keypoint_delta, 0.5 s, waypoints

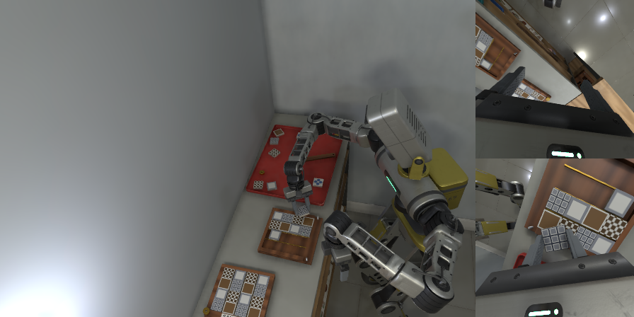R 49 1389 1020, 10 94 -32, -96 1 -29, 44. L 126 1169 644, 0 100 0, 19 0 -98, 110. Base. Camera 1466, -12 71 70, 99 16 0

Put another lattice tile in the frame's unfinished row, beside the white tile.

R459512409442502466459500535 L500500500 B500500500
